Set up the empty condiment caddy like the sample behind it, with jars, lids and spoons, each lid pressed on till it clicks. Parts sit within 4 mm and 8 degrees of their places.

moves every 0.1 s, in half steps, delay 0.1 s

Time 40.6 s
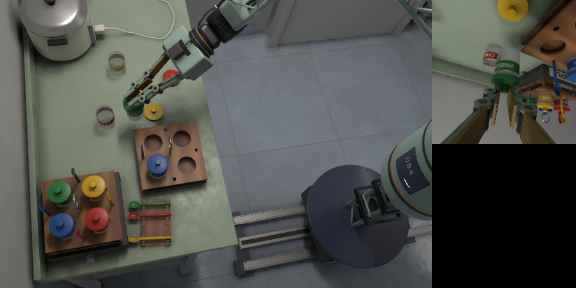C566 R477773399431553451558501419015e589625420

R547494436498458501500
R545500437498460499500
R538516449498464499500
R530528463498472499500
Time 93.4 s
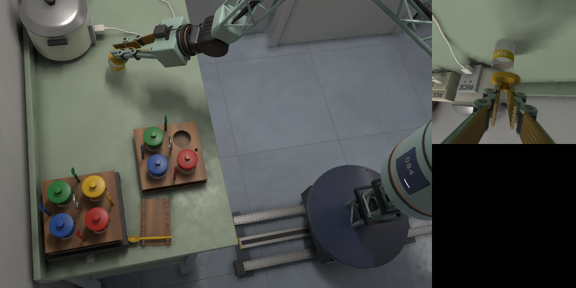C566 R458782450417553518478500402015e582634416

R494522508
R499514498
hold
hold
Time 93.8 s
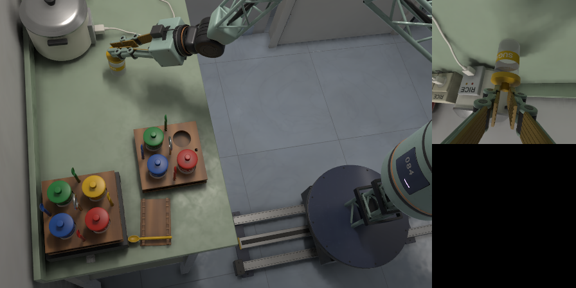C566 R457785451417552519477500403015e580637416

R502500499
hold
R500506500
R498510501499500498500
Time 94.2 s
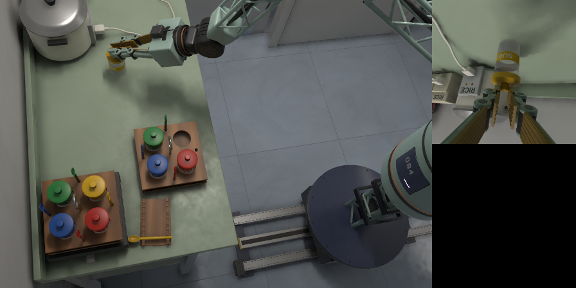C566 R457785451417552519477500403015e581637416

R499512502501500498500
R499512502
R500512500
R500512500
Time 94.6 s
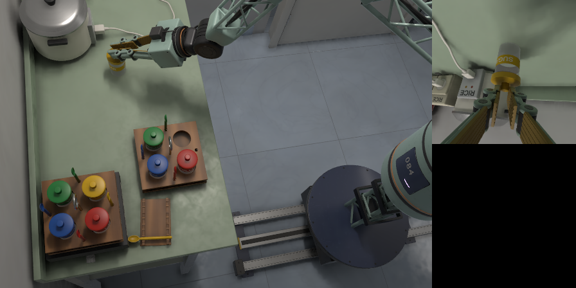C566 R457788452418553520477500403015e580639416

R500510500
R498512501
R498512501
R500512500
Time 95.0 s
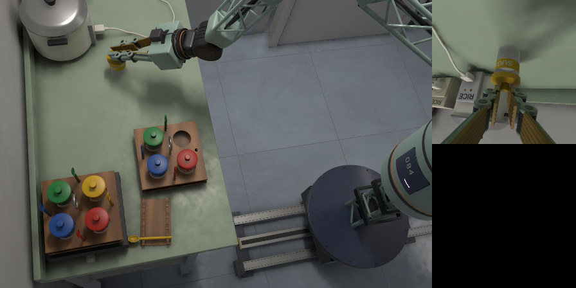C566 R457790452417553520477500403015e579641417

R502516499
R501520498499500498500
R501526498
R501530498
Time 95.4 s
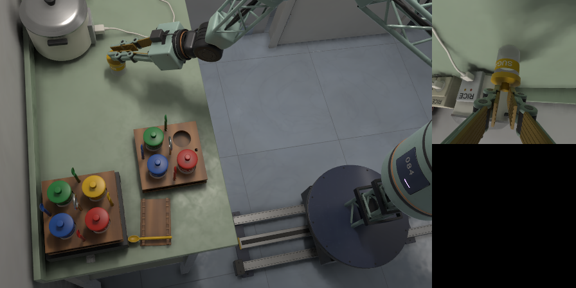C566 R457790452417552520477501403015e578642417

R499534498
R500502500499500498500
R500496500499500498500
hold
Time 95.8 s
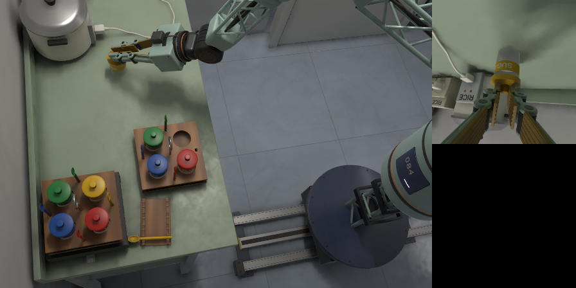C566 R457791452416551520477501403015e578643417

hold
hold
hold
hold
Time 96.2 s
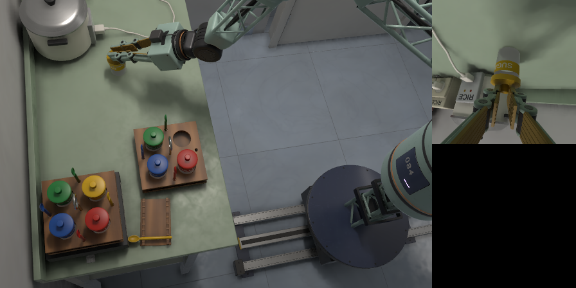C566 R457791452417552520477501403015e578642417

hold
R501486498499500498500
R503472495
R517456485499498498500
R535450474
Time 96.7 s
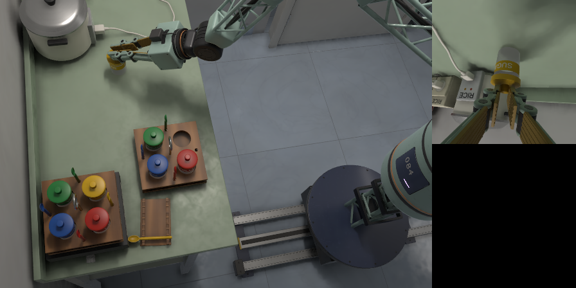C566 R458787451417553520477501403015e581637415

R562458459500496500500
R579468446500494500500
R586478442498494501500
R590482441498494501500
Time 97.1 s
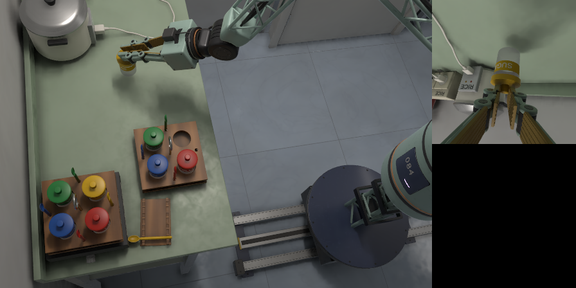C566 R469780444417553518479501402015e585627413

R592484439498494501500
R591486437499494498500
R588486432499494498500
R583486429498494499500
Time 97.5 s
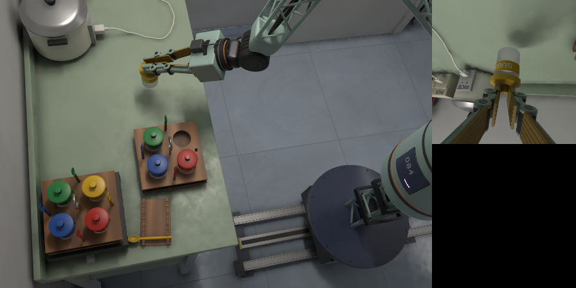C566 R490775430416552515483501401015e591616407

R577488424498494501500
R571490417498494501500
R563492407500494500500
R548496399500492500500
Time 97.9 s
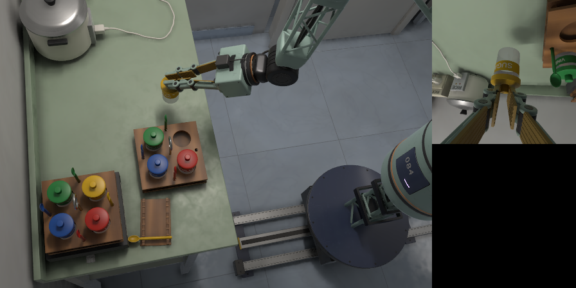C566 R504773416416552512486500401015e592612401

R532502394
R519506398498494501500
R509516409
R504522429500496500500
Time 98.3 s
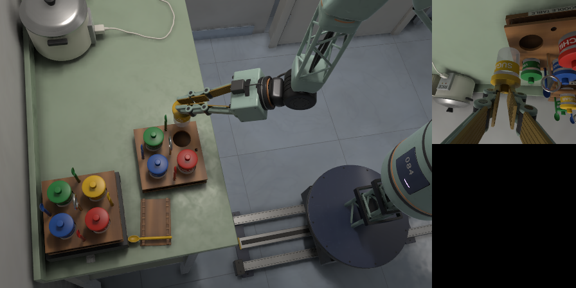C566 R512772396415552509489500401015e590611387

R502526458
R500522484
R499512498
hold
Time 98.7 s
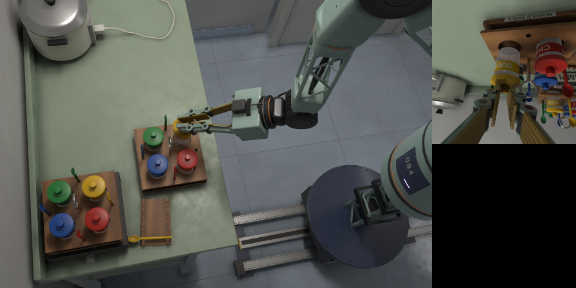C566 R513777386415552508491500400015e585616379

R500500500
hold
R500502500
R502510499
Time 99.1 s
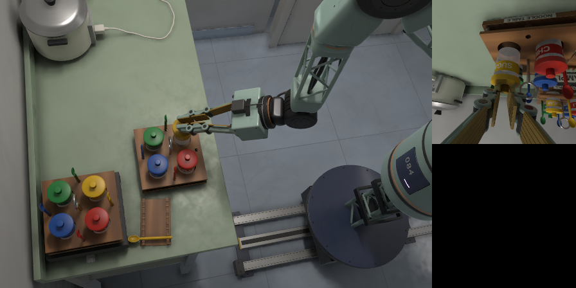C566 R513778386415552507491500400015e585616379

R502520499501500502500
R502528499
R500532500
R500530500
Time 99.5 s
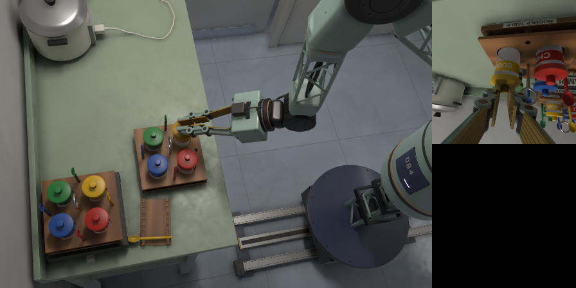C566 R513783386415551508491500400015e582621380

R500526500
R502518499
R502512499
hold
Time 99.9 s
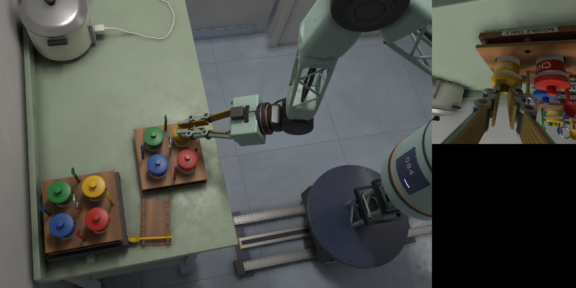C566 R513787386414551508491500400015e579626380

hold
R500502500500500500510
hold
hold
hold
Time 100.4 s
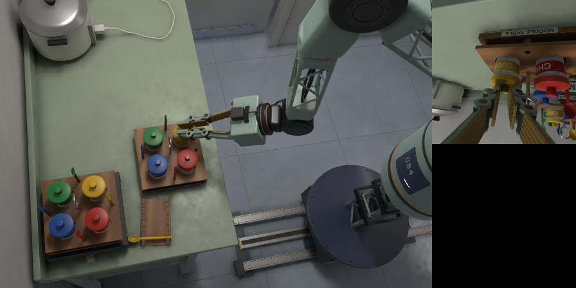C566 R513787386414551508491500400024e579626380

R500500500
R504490499
R511478493499498498500
R513462472497496490500
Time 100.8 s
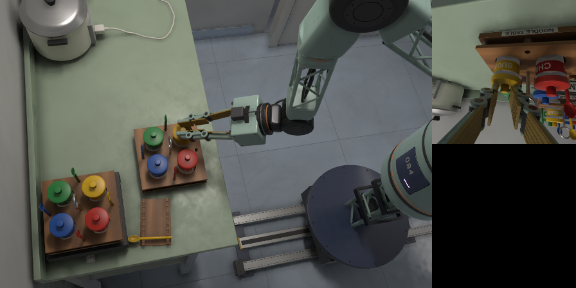C566 R514786385414551508491500400025e580624380

R510456452497496480500
R504456435497494472500
R501462432496494468500
R498470430495494466500
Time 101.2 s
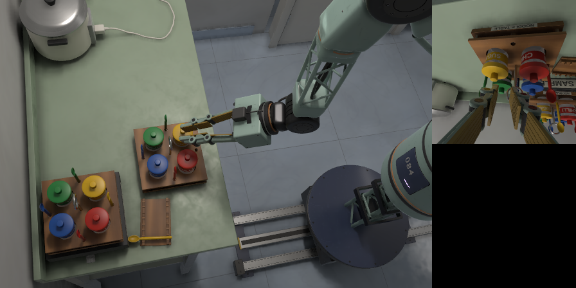C566 R515778375422562504495499400025e593605370

R497474424495492466500
R492478423495492466500
R489484424497492466500
R487490425497492466500
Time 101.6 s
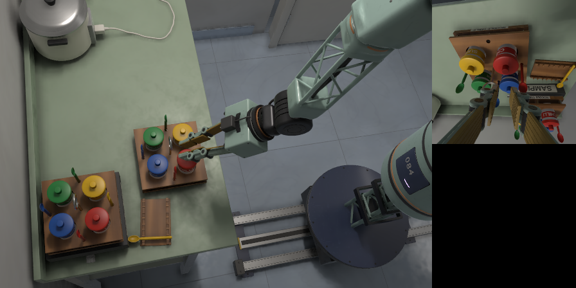C566 R514773360437578499499498400025e604593361

R482498424497494466500
R479504427497494466500
R477510427499494465500
R476514430500494467500
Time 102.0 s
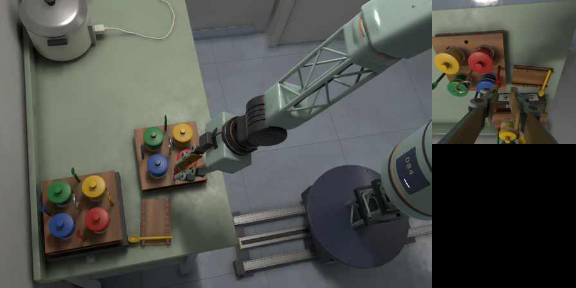C566 R511772345458591496502496400025e604594354

R473520427502494467500
R471526429500496467500
R470530440500496467500
R468534442500496467500
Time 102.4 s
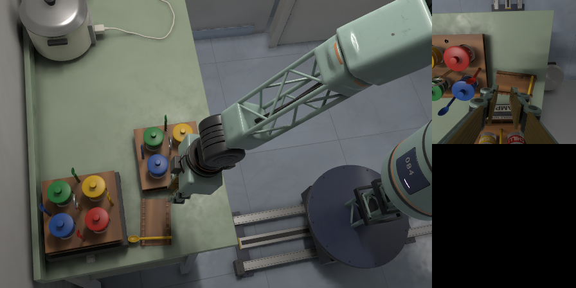C566 R505776331481598497504498400025e595605345

R467536445502498467500
R466542449502498467500
R467544451502498468500
R468546455503498470500
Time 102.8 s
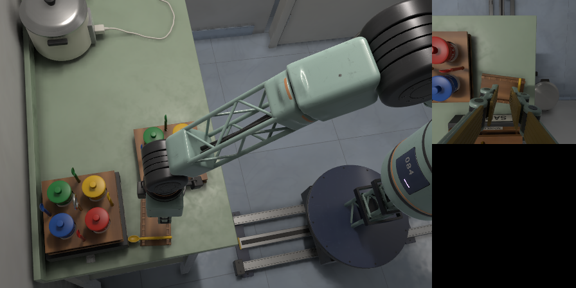C566 R499783319507600499506499400025e580627337

R467546459502500475500
R470546464502500477500
R474546470501500481500
R482540480
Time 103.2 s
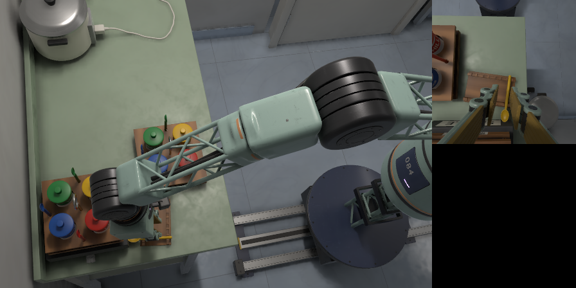C566 R492791310526597502506500400025e569654331

R492530492499500498500
R498514501
hold
hold
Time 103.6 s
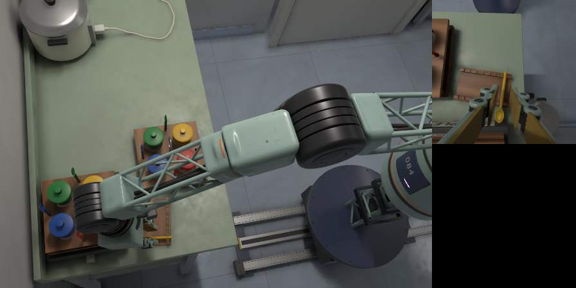C566 R491796308529596502507500400025e567660330

hold
R501520502500500500495
R501540502500500500500
R499552502
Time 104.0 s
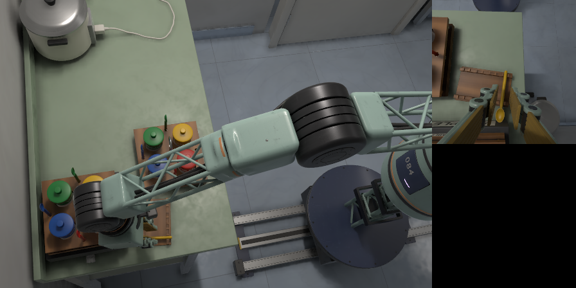C566 R491798309529596502507500400025e567662331

R499546502
R500534500
R500522500
R500510500
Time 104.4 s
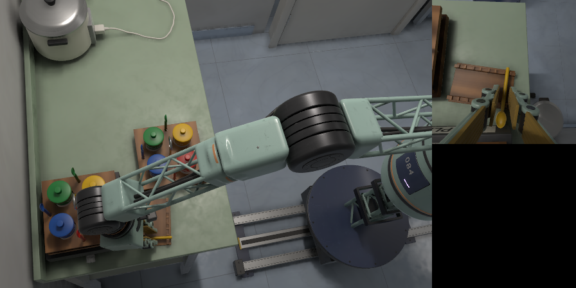C566 R490807309529596502506500400020e565667330

hold
hold
hold
R500500500500500500487
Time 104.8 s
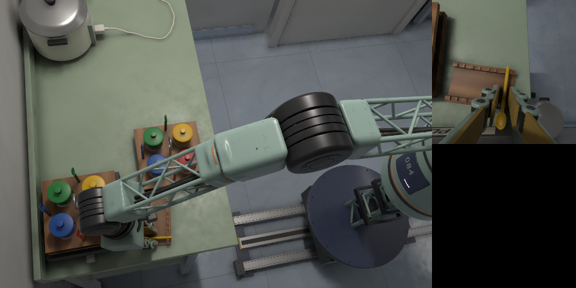C566 R490808309529596502506500400020e565667330

hold
hold
hold
hold
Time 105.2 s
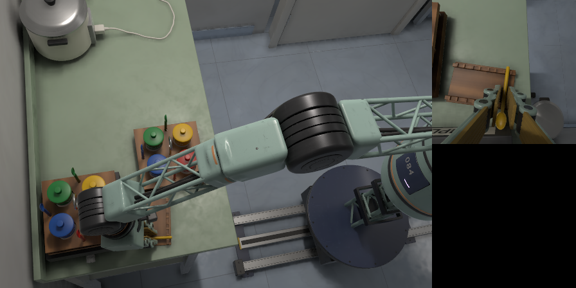C566 R490808309529596502506500400007e565667330

hold
R502494499500500500497
R504484501
R516476506499500504500
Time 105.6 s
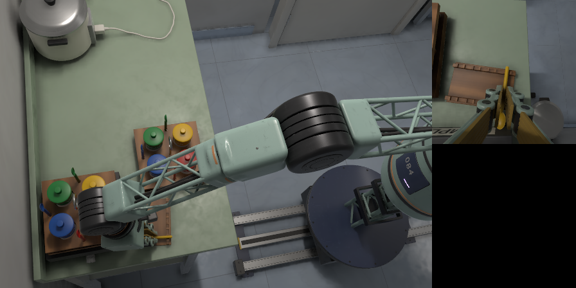C566 R491807309529596502506500400007e565667331

R535474514499500513500
R550476518497500519500
R557478520496500524500
R556484525496500526500
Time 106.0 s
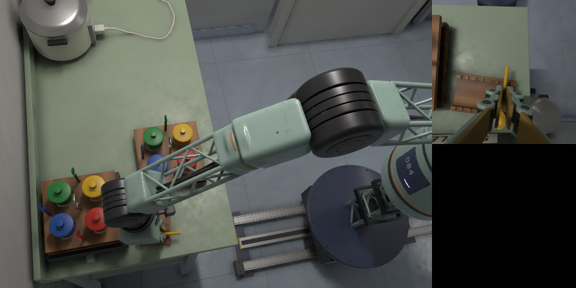C566 R498803312519598500506499400006e570650332

R557484529497498530500
R558482530496498532500
R557482535496500532500
R554482540496502532500
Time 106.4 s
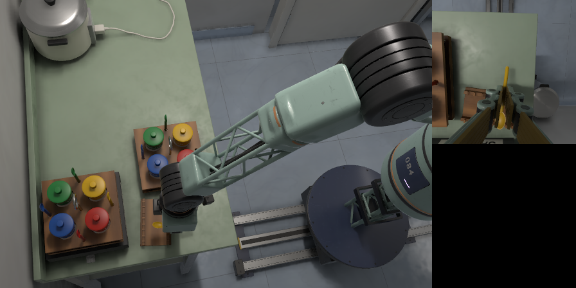C566 R510800318496600497508497400006e582625336

R550482543498502532500
R547482546498502532500
R543482547497500530500
R539482548497502530500
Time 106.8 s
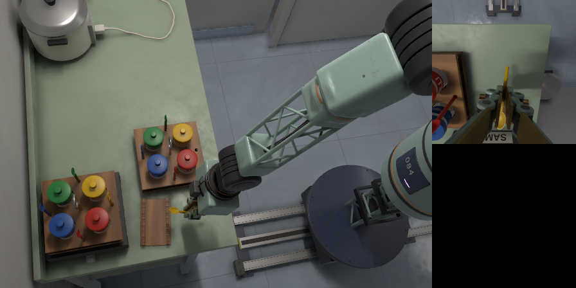C566 R520796327472596494507496400006e592609341

R537482548497502530500
R533482555500504531500
R529484556501504529500
R526484553501504529500
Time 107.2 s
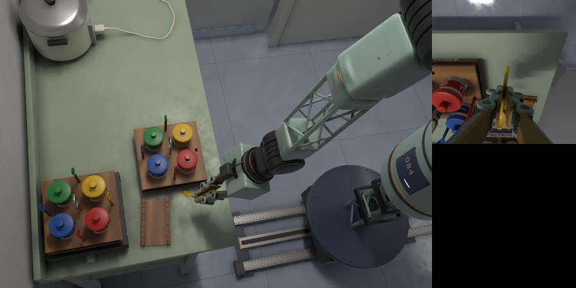C566 R529792338449586493506495400006e595604348

R525484556502506531500
R523486558502506531500
R518486559502506531500
R512486563502508531500
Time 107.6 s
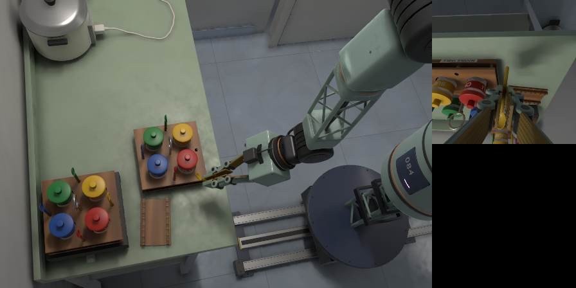C566 R533788348434575494505496400006e593606353

R508490564502508532500
R500492564505508534500
R492498566505508536500
R484500564505510536500
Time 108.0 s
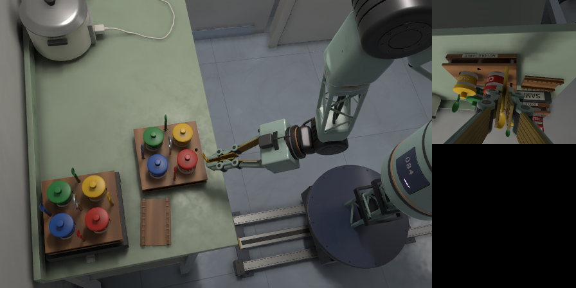C566 R535785362418557499500498400006e581622363

R475506562504510540500
R469510558504508540500
R467518550505508536500
R473520540505506528500
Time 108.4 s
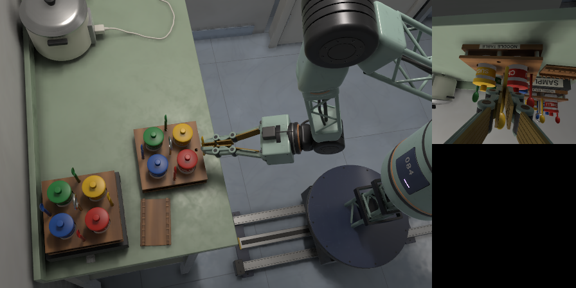C566 R529786374407536504495499400006e569645372

R485524522503504518500
R493520512
R499512502
R498504501
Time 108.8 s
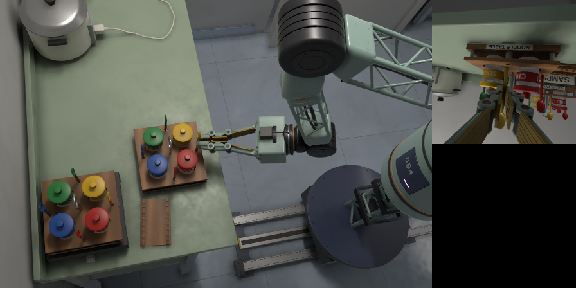C566 R527789377404529505494499400006e565655374

hold
hold
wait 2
R500502500502500499500
R499502498
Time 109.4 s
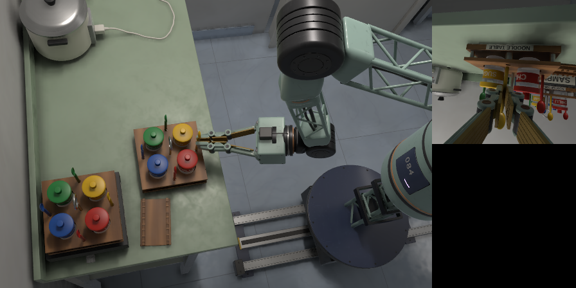C566 R527790377404528506494500400006e564656374

R499506498
R499508498
R500512500
R500512500
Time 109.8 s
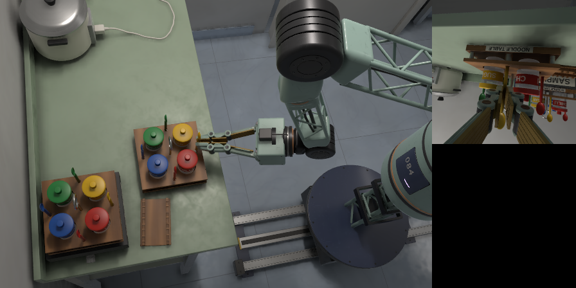C566 R527791376404528506494500400006e564658373

R500512500
R500512500
R500512500
R500512500
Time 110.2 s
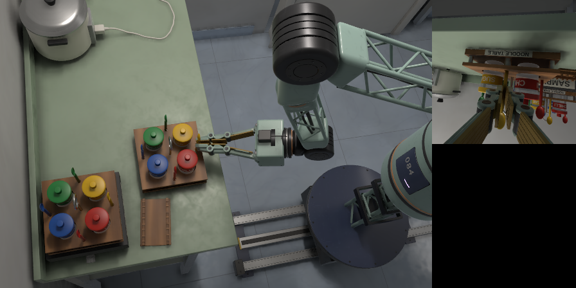C566 R527794376404528506494500400006e563661373

R500512500
R500512500
R500512500
R500512500
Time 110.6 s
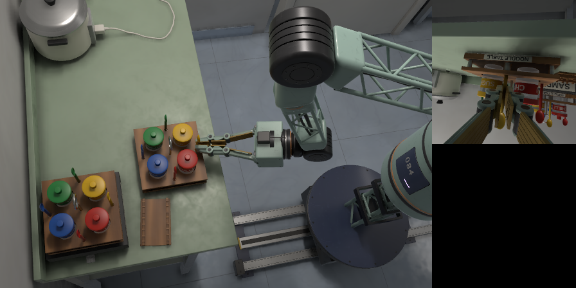C566 R527796376404528506494500400006e562663373

R500508500
hold
R500504500501500498500
hold
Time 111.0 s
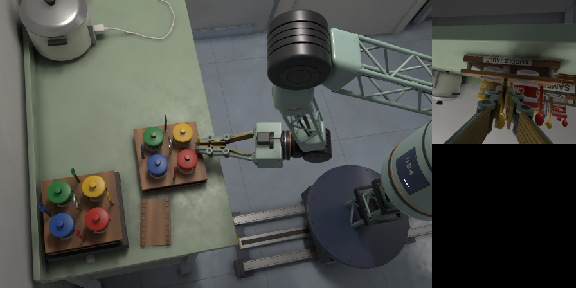C566 R527797376404528506494500400006e561665373

hold
R500500500500500500500
hold
hold
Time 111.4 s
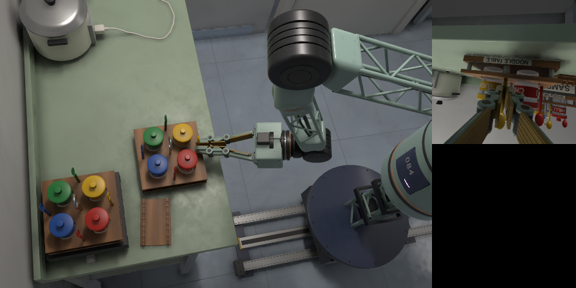C566 R527797376404528506494501400006e562665373

hold
hold
R500500500500500500518
hold
